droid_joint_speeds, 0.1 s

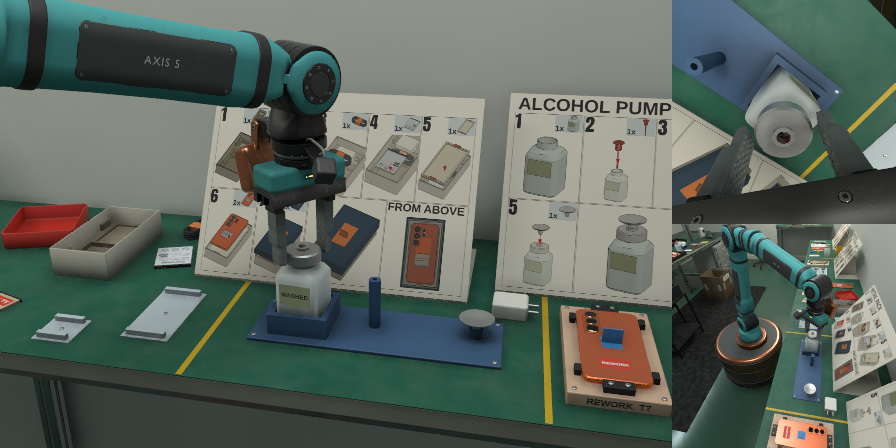R joints 0 4 100 0 76 -87, 689 3 115, 0 0 -100, -100 5 0, 58. Camera 165 -717 518, 58 72 -38, 77 -63 -1

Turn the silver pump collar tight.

[0.00, 0.02, -0.02, -0.01, 0.04, -2.05, 0.47]
